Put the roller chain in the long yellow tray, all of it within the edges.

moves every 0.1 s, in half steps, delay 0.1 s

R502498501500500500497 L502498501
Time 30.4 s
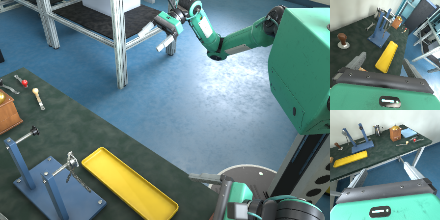C542 R489627483430547447440500580110e575669555 L515631323422546543532471590110e619675294

R499500490
R496502472501498498493
R488508446
R479510422504496498492
R474512403505494496500
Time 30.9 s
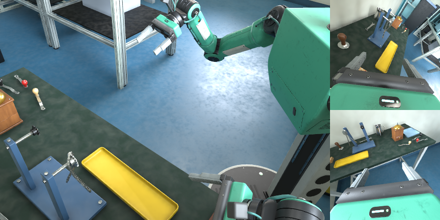C542 R487628475431548446439500579092e570669552 L515631323422546543532471590110e619675294

R474512396505494496493
R473514393505494496500e429506416
R473514393505494496492
R473516393503496495500
R473514393503496495493
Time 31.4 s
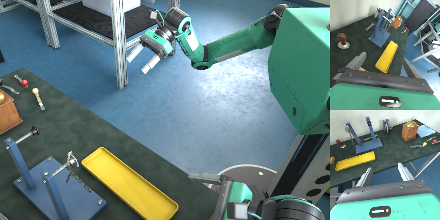C542 R479632448436554445435499576077e552670533 L515631323422546543532471590110e619675294

R473514393505494496500
R473514393505494496492
R472516395503494495500
R472514395503494495493e464488408
R472514395505494496500
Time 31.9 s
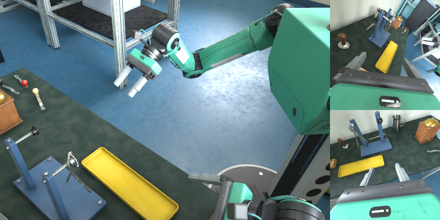C542 R472636422441559445431499573062e539667511 L515631323422546543532471590110e619675294

R473514393505496496492
R472514395503496495500
R471516396503494495492
R471516396502494497500
R471514396504494498494e486468410
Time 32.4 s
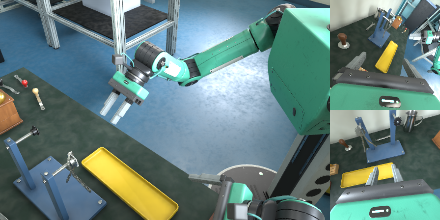C542 R464641391447564445427499569039e531661489 L515631323422546543532471590110e619675294

R473514397505496496500e490466408
R474512403503496495497
R479510422502496497500
R485506447
R491504472500498500500e493476480
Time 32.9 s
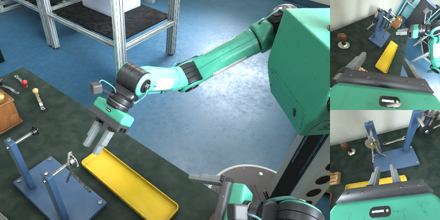C542 R457645366452568445425499566030e528652467 L515632322422546543532471590110e619675294

hold
R499496502498500499500
hold
hold
hold
R502498504
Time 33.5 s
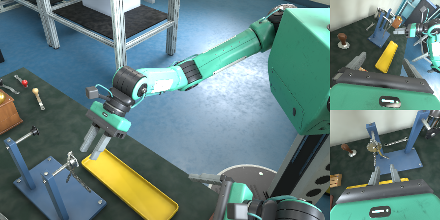C542 R456645364452568445424500565030e527649465 L515631323422546543532471590110e619675294

R504496505
hold
hold
hold
R494502494
R485508482e493478489
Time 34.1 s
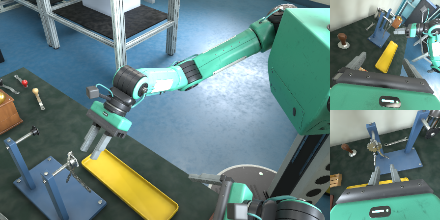C542 R456645364452568445424500565030e527649465 L515631323422546543532471590110e619675294

R478512471e487464483
R475510468e491464476
R478508471e492464474
R481504477e491464480
R485500482e492468481
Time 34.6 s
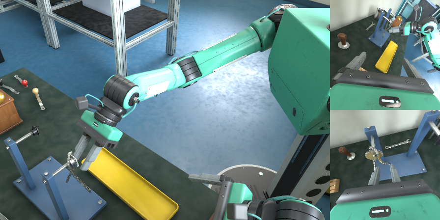C542 R450648357452568445424500565030e525642461 L515631323422546543532471590110e619675294

R488500486
R493498491
hold
hold
R502498504500500500470
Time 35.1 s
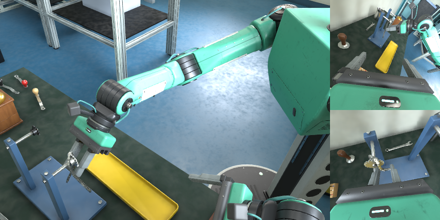C542 R447649353452568445424500565030e524637458 L515631323422546543532471590110e619675294

hold
hold
hold
hold
hold
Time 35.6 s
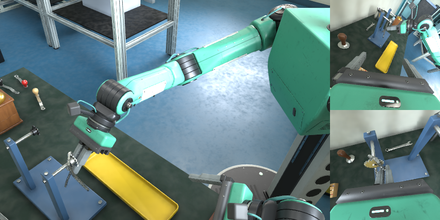C542 R447649353452568445424500565005e524637458 L515631323422546543532471590110e619675294

hold
R506490513
R512482526
R519474539
R520468545
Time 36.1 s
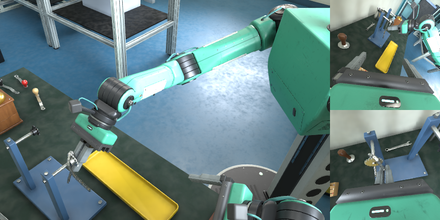C542 R448648355452568445424500565005e524638460 L515632322422546543532471590110e619675294

R516454535
R510438522
R504418509
R500406500499500502500
R498400496e491442476
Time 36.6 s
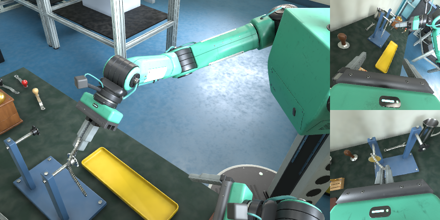C542 R451634362452568445424500565005e521634466 L515631323422546543532471590110e619675294

R498398496e493438473
R497398498e495434476
R498396496499500502500e498432476
R499398497
R502402497499498502500
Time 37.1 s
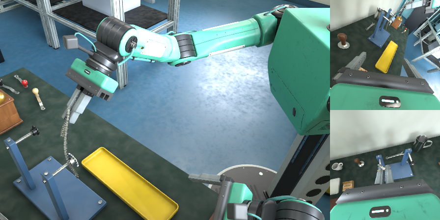C542 R450611361452568444424500565005e519617460 L515631323422546543532471590110e619675294

R520420493499486502500
R538444490500474500500
R553476490502466501500
R558502488502464501500
R560524489501462498500
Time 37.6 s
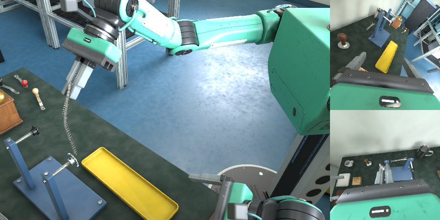C542 R456592358461567438415499553005e519606458 L515631323422546543532471590110e619675294

R562536490501462498500
R561546492503462499500e504548500
R562554493503464499500e507554497
R562566493503462499500
R561574492501462498500
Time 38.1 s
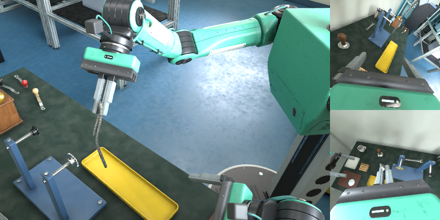C542 R472602355484569429402499522005e519618459 L515631323422546543532471590110e619675294

R558582493501464498500
R555584493503466499500
R554586495503468499500
R551584496501470498500e519556495
R546578497500472500500
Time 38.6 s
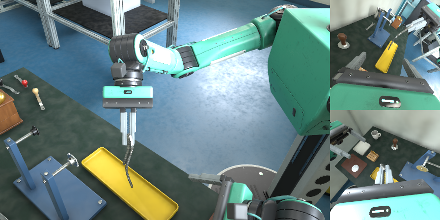C542 R485621352505570429400499493005e522633461 L515631323422546543532471590110e619675294

R541566497500476500500
R531548500502482501500
R521530501503488499500
R511514502
R505504503500498500500
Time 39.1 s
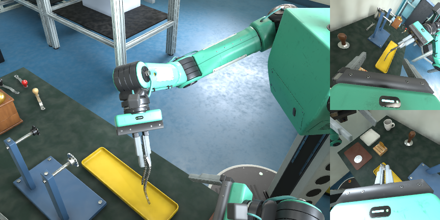C542 R495639351520571432404500471005e525642461 L515631323422546543532471590110e619675294

hold
hold
R502496501
hold
hold
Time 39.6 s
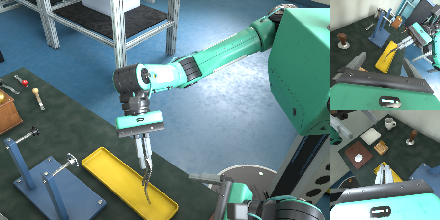C542 R495640351521571433404500470005e526642461 L515631323422546543532471590110e619675294

R498504508
R489512514
R477522523
R467528532
R460532539
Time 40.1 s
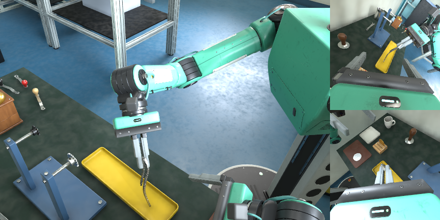C542 R493642353521571433404500470005e525643462 L515631323422546543532471590110e619675294

R455532543
R458536540
R461542537e503514511
R466548533
R468550530
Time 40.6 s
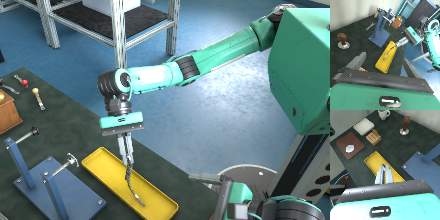C542 R483651362521571432405500470005e525646468 L515631323422546543532471590110e619675294

R468552530
R470552531
R470552531
R470552531
R471552529
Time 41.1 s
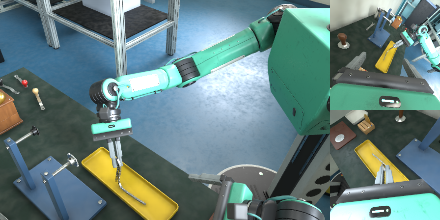C542 R474665369521571432405500470005e526650471 L515631323422546543532471590110e619675294

R471550529
R477540523
R483528518
R491514511
hold
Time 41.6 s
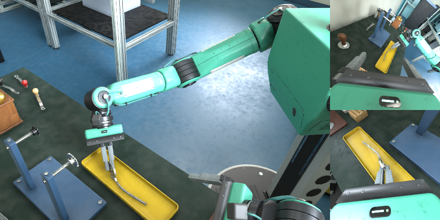C542 R466678376521571432405500470005e526651472 L515631323422546543532471590110e619675294

hold
hold
R503498502500500500530
hold
hold
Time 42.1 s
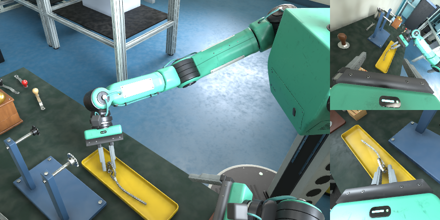C542 R466679377521571432404500470028e526651472 L515631323422546543532471590110e619675294

hold
R500494507
R495484520
R491472534
R490460540500500500503
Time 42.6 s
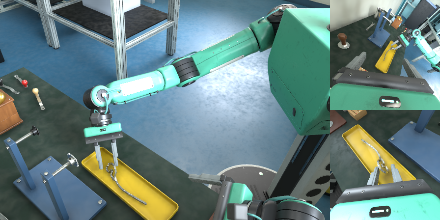C542 R465677379521571433404500471035e526650473 L515632323422546543532471590110e619675294

R490446543500500500520e490486520
R489426542
R491410539500500500517
R493400535
R495406532500500500507
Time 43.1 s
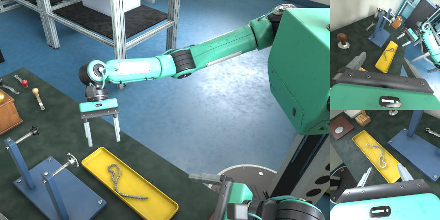C542 R462660389521571433404500471072e523646480 L515631323422546543532471590110e619675294

R495426525
R497452517
R500478507
hold
hold
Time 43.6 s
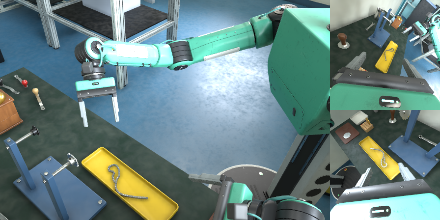C542 R460646393520571433404500471079e520638483 L515631323422546543532471590110e619675294

hold
hold
hold
hold
hold
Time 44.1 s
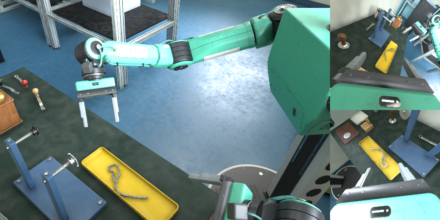C542 R460647393521571433404500471079e520638483 L515631323422546543532471590110e619675294

hold
hold
hold
hold
hold
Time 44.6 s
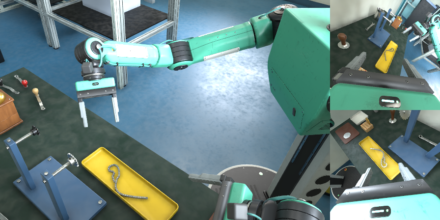C542 R460647393521571433404500471079e520638483 L515631323422546543532471590110e619675294

done
